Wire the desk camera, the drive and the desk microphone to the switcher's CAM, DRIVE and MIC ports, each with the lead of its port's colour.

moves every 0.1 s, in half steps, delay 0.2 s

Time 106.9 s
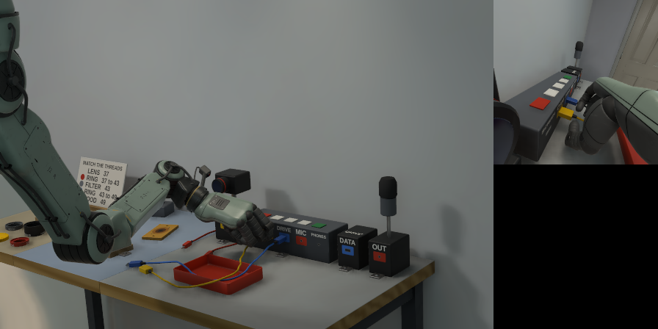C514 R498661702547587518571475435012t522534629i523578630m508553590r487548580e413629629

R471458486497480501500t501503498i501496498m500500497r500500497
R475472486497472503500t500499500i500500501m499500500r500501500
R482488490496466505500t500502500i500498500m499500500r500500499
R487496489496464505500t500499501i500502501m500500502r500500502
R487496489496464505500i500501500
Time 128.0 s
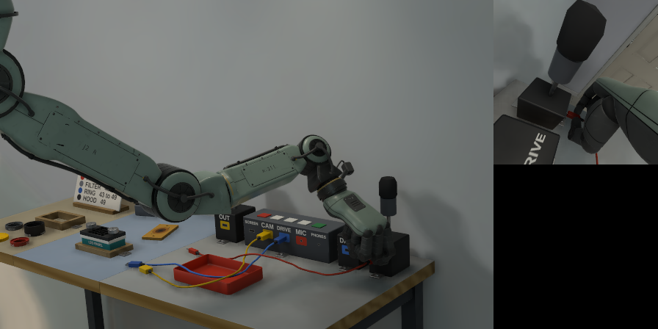C514 R556661654507600506566500425000t521543629i524567631m508554575r486552567e458606623

hold
R504500508
R504500508
R506500508
R508500509
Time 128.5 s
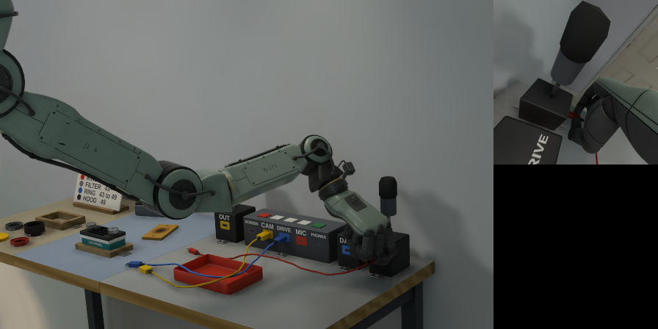C514 R557661655507600506566500425000t521543629i524567631m508554575r486552567e458605623

R507500511
R507500511
R507500511
R509500511
R509500511
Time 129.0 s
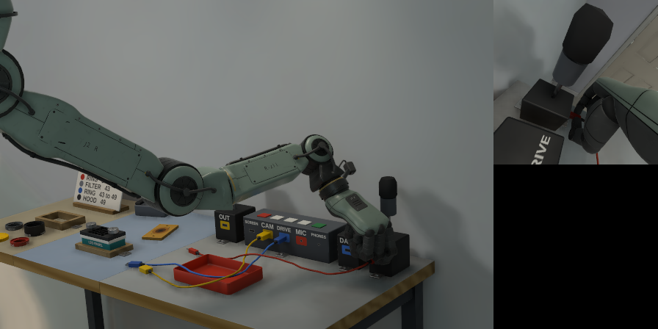C514 R557661656507600506566500425000t520543628i524567631m508554575r486552567e459604624

R507500511
R509500511
hold
hold
hold
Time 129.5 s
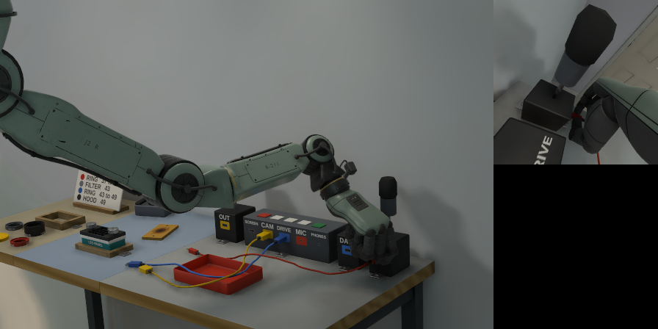C514 R557661656507600506566500425000t519543628i524567631m508554575r486552567e460603624

Rt506519489i504482488
hold
R507498511
hold
R508498513
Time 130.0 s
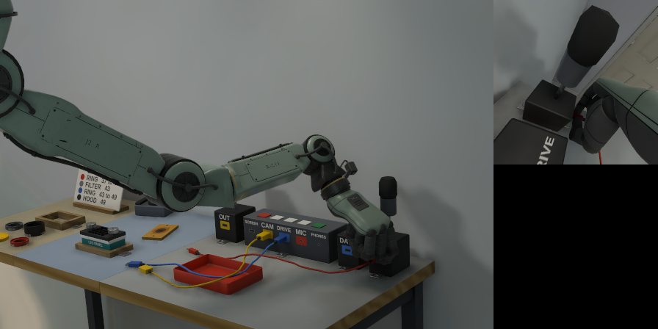C514 R558661657507600506566500425000t519544628i525566630m508554575r486552567e460602625

hold
R510498516
hold
R511498518
hold
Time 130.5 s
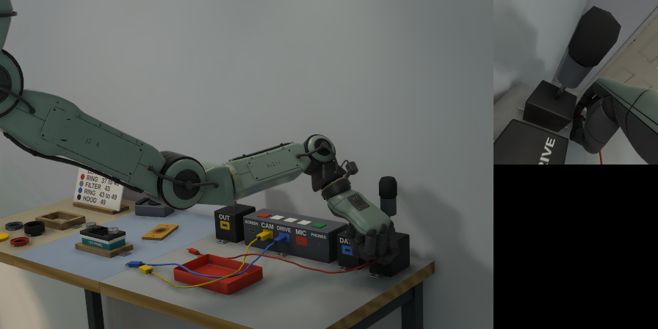C514 R558661657507600506566500425000t518544628i525566630m508554575r486552567e461601625

hold
R508498513
R510498516
hold
hold
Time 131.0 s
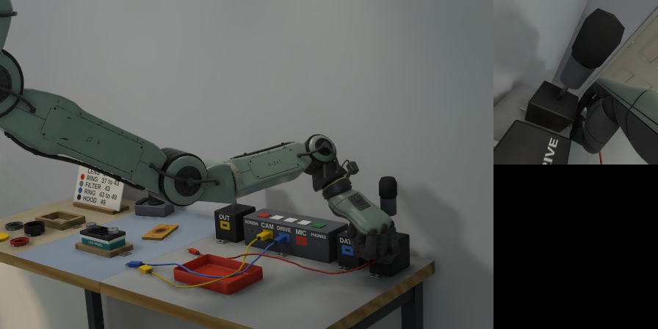C514 R559661657507600506566500425000t518544627i525567630m508554575r486552567e461600626

R512496516
hold
hold
hold
R511498518
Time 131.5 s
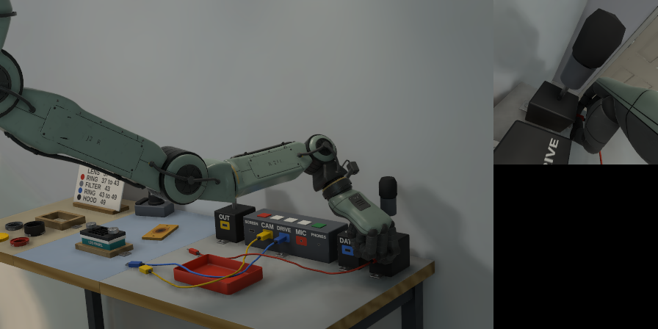C514 R559661658507600506566500425000t518544627i525567630m508554575r486552567e461600626

hold
R512498521
hold
hold
hold
R508496509t508516492i504483490
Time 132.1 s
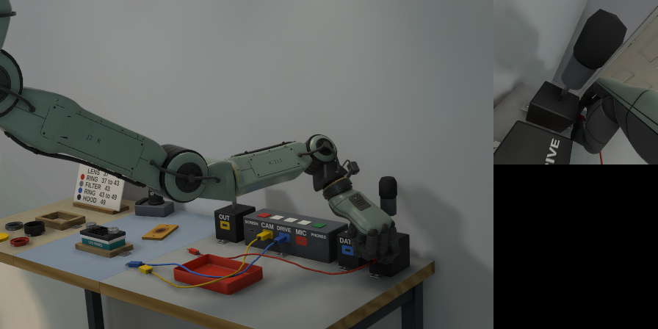C514 R559662658507600506566500424000t517544627i525567630m508554575r486552567e462599626

R502496501t507515493i503485491
R501496498t507514493i503486492
R499496497t506513493
Ri503487492
Rt505512494i503487493
